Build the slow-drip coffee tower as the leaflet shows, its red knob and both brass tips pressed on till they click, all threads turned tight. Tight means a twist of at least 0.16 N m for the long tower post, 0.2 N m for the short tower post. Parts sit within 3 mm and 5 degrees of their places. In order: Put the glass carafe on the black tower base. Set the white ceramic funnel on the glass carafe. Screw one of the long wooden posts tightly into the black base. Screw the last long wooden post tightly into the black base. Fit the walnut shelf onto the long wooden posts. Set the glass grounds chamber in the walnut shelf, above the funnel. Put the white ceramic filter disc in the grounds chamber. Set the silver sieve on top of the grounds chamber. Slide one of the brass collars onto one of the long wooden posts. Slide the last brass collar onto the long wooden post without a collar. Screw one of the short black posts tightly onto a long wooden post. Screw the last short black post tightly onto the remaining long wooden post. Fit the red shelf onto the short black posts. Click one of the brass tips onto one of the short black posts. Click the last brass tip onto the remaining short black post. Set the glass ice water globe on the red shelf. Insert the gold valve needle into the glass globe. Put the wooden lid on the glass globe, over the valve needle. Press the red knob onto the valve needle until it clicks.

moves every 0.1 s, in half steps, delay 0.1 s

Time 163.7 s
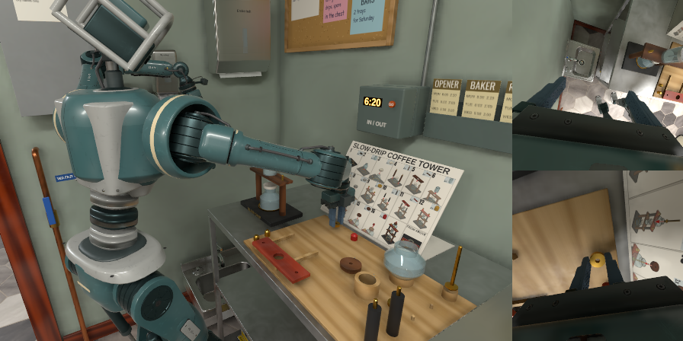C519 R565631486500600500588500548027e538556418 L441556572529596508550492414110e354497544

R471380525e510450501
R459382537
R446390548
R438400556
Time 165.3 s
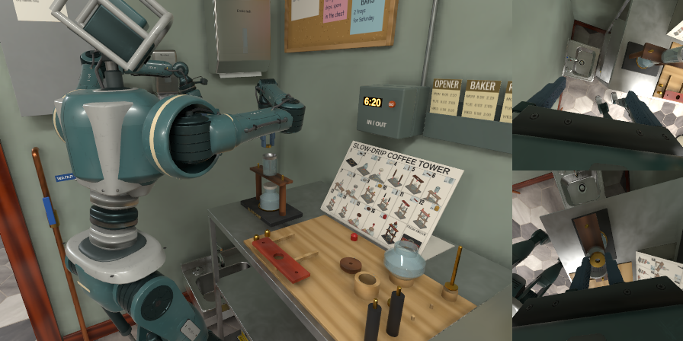C519 R507576539500600500588500548027e519534466 L440556572529596508550492414110e354497544

R472566526
R491554510
R499536502
R500520500
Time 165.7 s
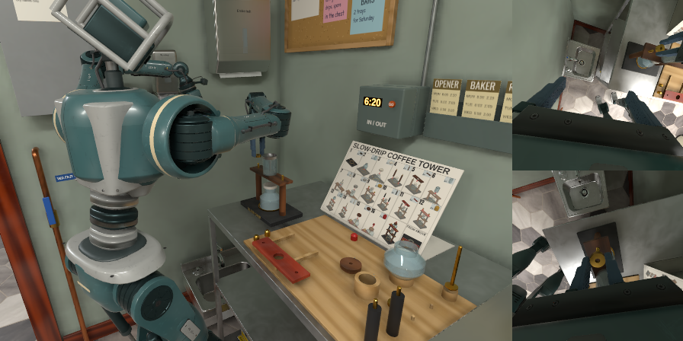C519 R499589546500600501588500548027e512539472 L441556572529596508550492414110e354497544

R500508500
hold
hold
R501500498
R501504498
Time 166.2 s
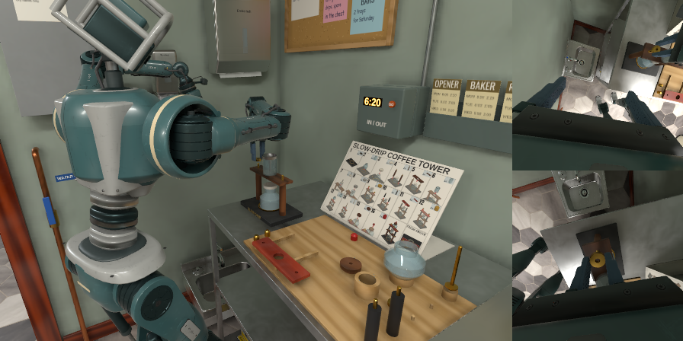C519 R499591546500600501588500548027e512540472 L440556572529596508550492414110e354497544

R502510499
R502512499
R502512499
R500510500
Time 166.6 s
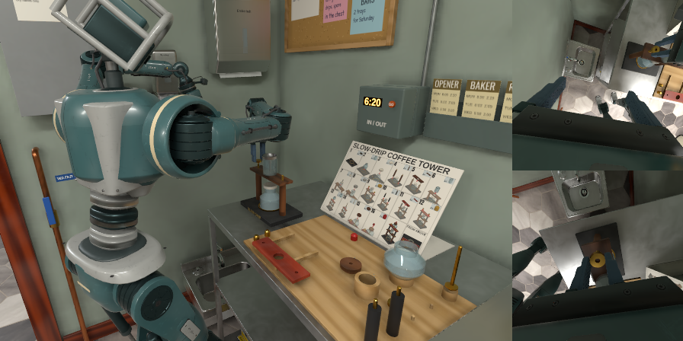C519 R499593546500600501588500548027e512541472 L440556572529596508550492414110e354497544

R500510500
R500510500
R500512500
R500512500
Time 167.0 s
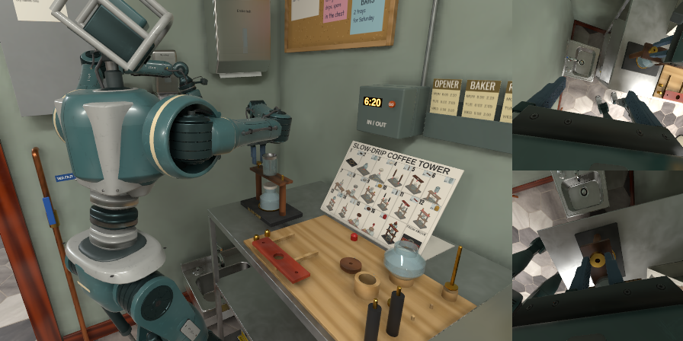C519 R500595546500600501588500548027e512542472 L440556572529596508550492414110e354497544

R500510500
R500510500
R500512500
R500512500
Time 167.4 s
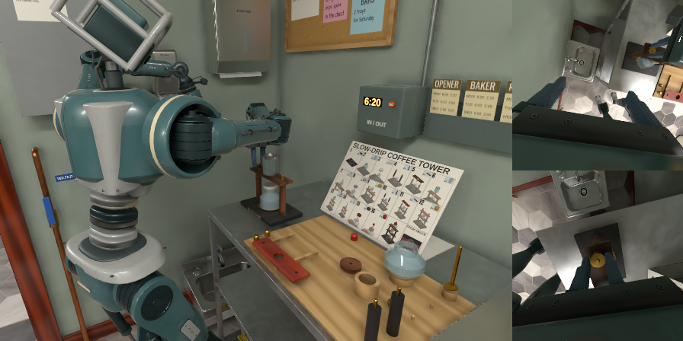C519 R500597546500600501588500548027e512544472 L440556572529596508550492414110e354497544

R500510500
R500510500
R500512500
R500500500
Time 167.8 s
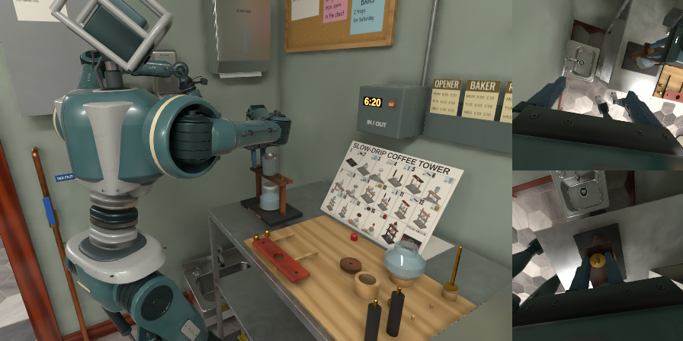C519 R500599546500600501588500548027e512544472 L440556572529596508550492414110e354497544

hold
hold
hold
hold
hold
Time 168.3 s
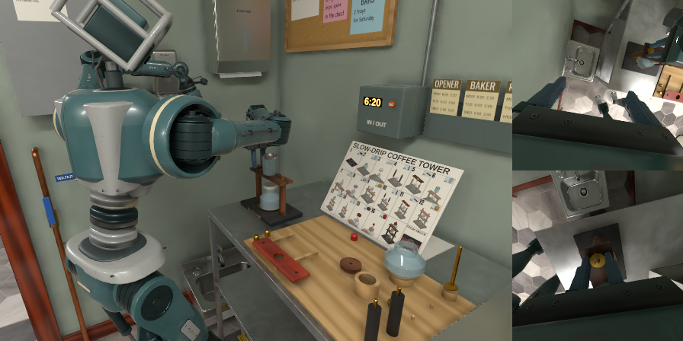C519 R500599546500600501588500548027e512544472 L440556572529596508550492414110e354497544

R500500500500500500512
hold
hold
hold
R500496500
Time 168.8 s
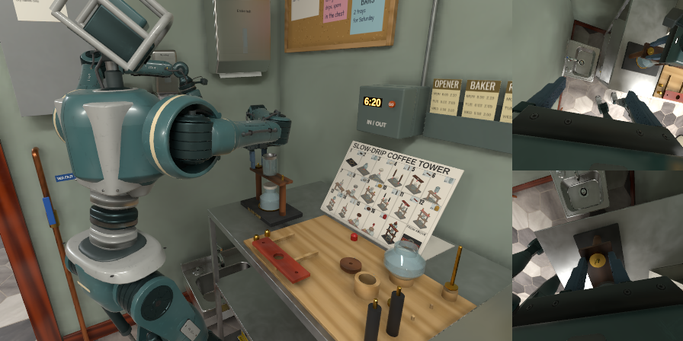C519 R500599546500600501588500548039e512544472 L440556572529596508550492414110e354497544

R500474500
R501444496
R508414484
R520398464499502502500
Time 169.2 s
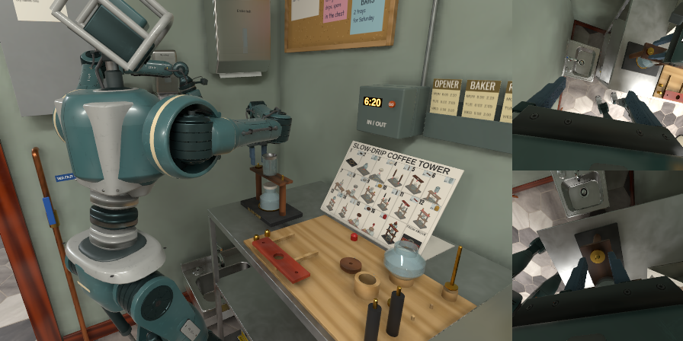C519 R500594546500600501588500548039e513542471 L441556572529596508550492414110e354497544

R534408433499504502500
R550430406500504500500
R559458387498506499500
R563480380498506499500
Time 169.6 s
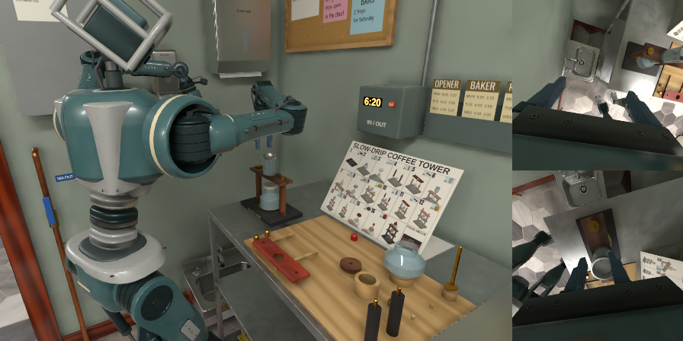C519 R507575533499600501589500546039e524534460 L440556572529596508550492414110e354497544

R563500378498506501500
R564512376498506501500
R566520377498506501500
R563526378500506500500
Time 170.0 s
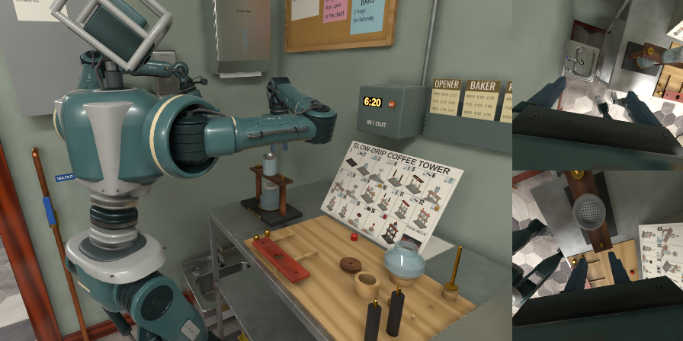C519 R520573507500600501591500542039e537535436 L440556572529596508550492414110e354497544

R563532380500506500500
R563534380498506499500
R562538382498506501500
R562540384498506501500
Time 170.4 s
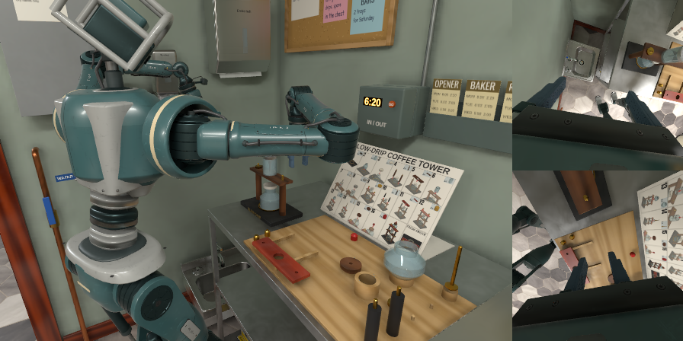C519 R533579482500600501592500538039e541538408 L440556572529596508550492414110e354497544

R562544384498506499500
R562546384500506500500
R559548385500506500500
R559548387498506499500
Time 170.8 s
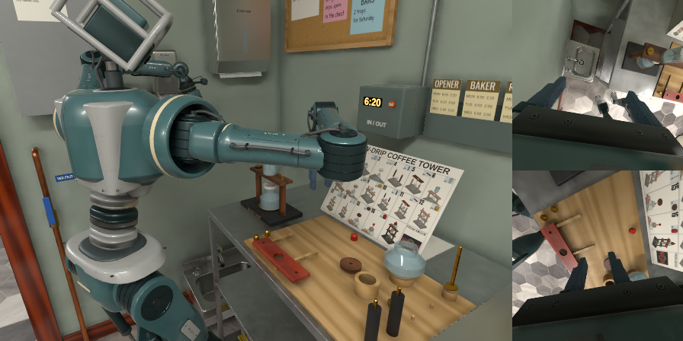C519 R546588457500600501594500534039e536538382 L440556572529596508550492414110e354497544

R561552388498506499500
R561554388
R558556389500504500500
R558558391500506500500
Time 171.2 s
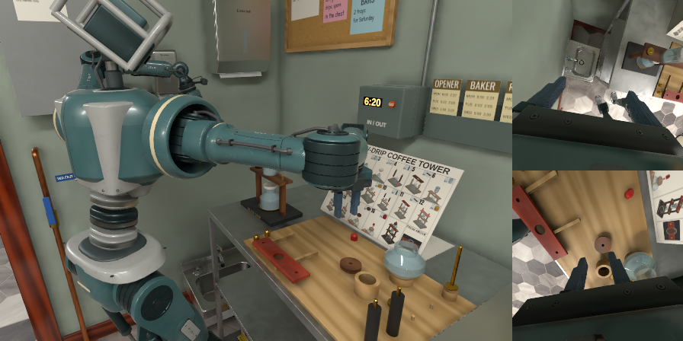C519 R559599433499600500595500530039e526534366 L440556572529596508550492414110e354497544

R558562391500506500500e475492469
R557566393499506498500
R553568402499506498500
R546568411
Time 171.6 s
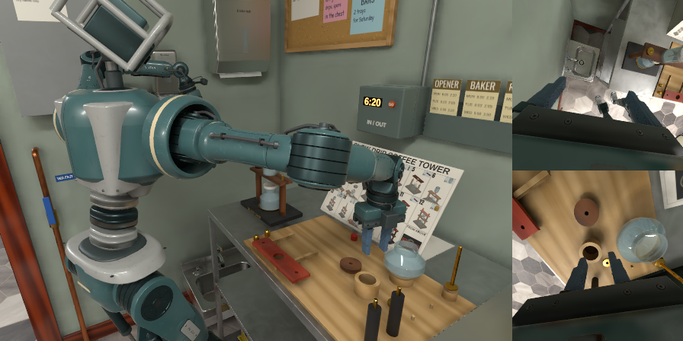C519 R569610412499600500596501527039e521532359 L440556572529596508550492414110e354497544

R530558440500502500500
R516546469500502500500
R507532489
R501520498
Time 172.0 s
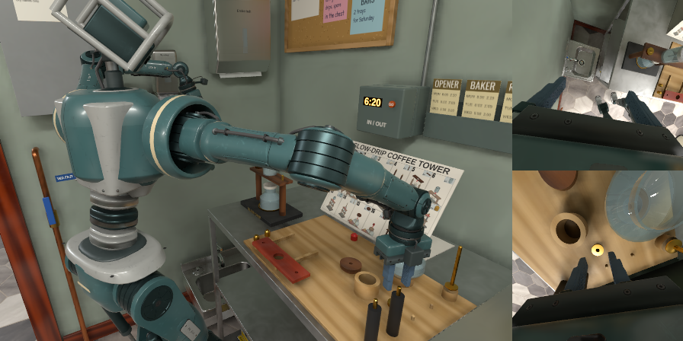C519 R578623396499600500597501524039e523533361 L441556572529596508550492414110e354497544

R498510501
R499504502
hold
hold
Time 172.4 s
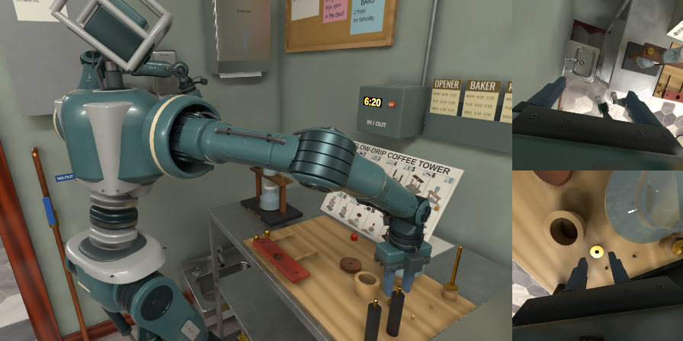C519 R578627395500600500597500524039e524534362 L440556572529596508550492414110e354497544

hold
R499514502
R498528501
R498530499
R498526499501500498500
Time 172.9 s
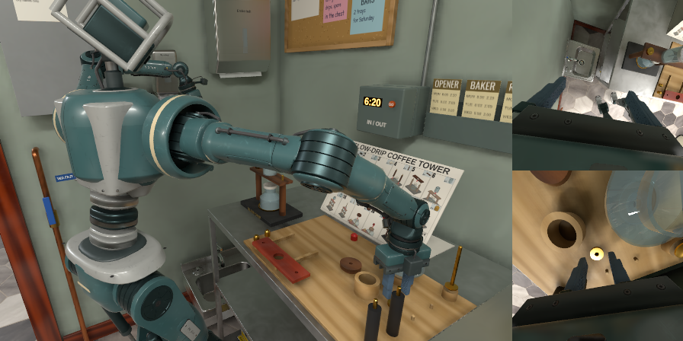C519 R578630396500600500597500524039e524534363 L440556572529596508550492414110e354497544

R498524499
R500522500
R500516500
R500508500
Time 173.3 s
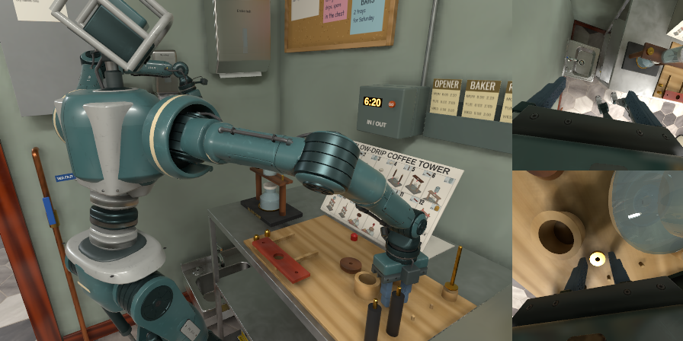C519 R578635396501600500597499524039e526536365 L440556572529596508550492414110e354497544

hold
hold
R499500502500500500477
hold
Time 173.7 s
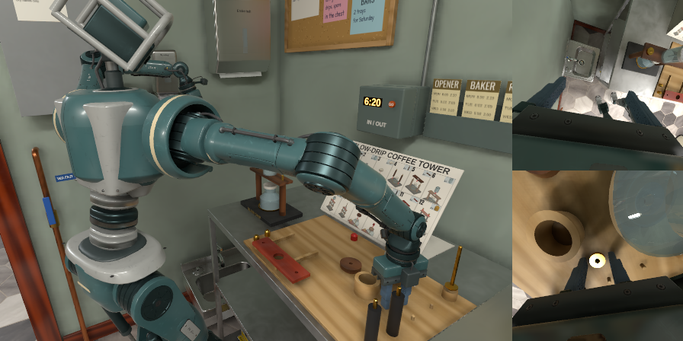C519 R578636396501600500597499524038e526536365 L440556572529596508550492414110e354497544

hold
hold
hold
hold
R500474500
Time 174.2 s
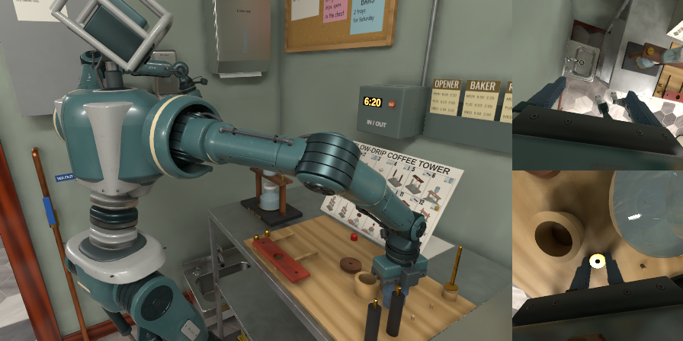C519 R578636396501600500597499524026e526536365 L440556572529596508550492414110e354497544

R499444504
R488418522
R476406545
R465406571
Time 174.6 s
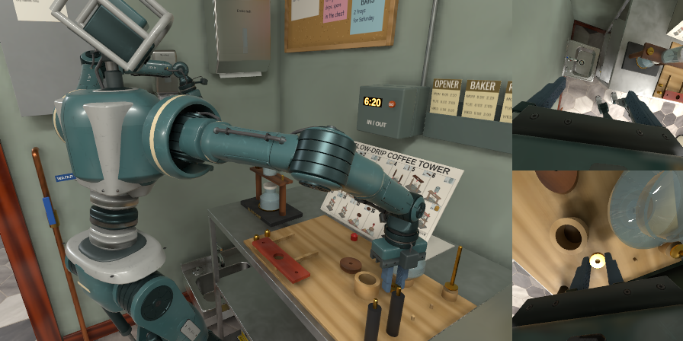C519 R576624399501600500597499524026e523533361 L440556572529596508550492414110e354497544

R455416592499500502500
R448430602
R445438607
R444444611
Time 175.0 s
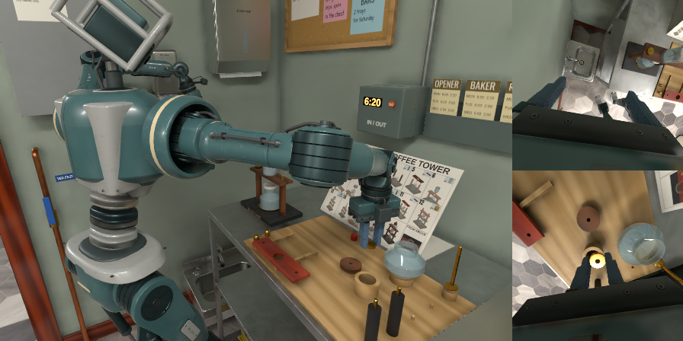C519 R568608416501600500597499524026e522531360 L440556572529596508550492414110e354497544

R443450613
R443456615
R442458617
R442462617e546518585
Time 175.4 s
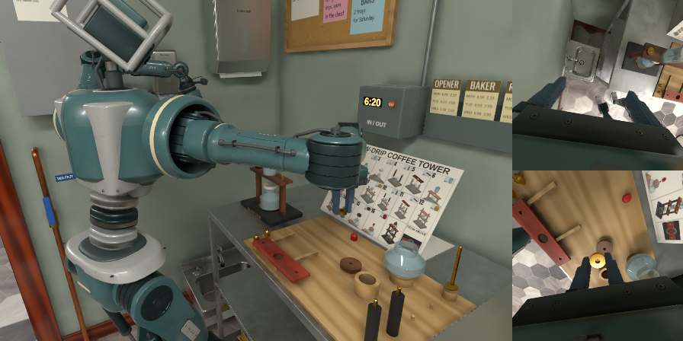C519 R554596443501600500597500524026e529536370 L440556572529596508550492414110e354497544

R442464617e544510601
R442466619
R440470618
R440474618
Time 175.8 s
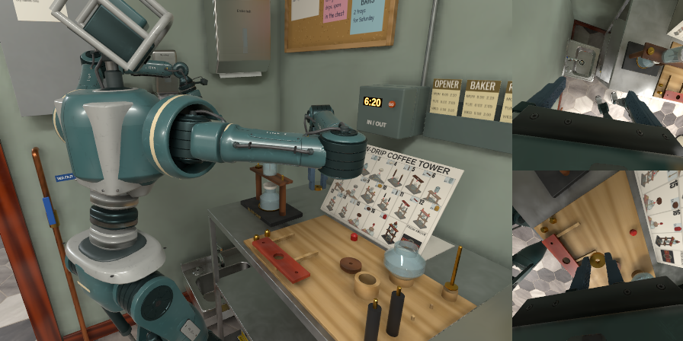C519 R542589468500600500597500524026e538539390 L440556572528596508550492414110e354497544

R440478618
R439482620
R442488619
R447498608
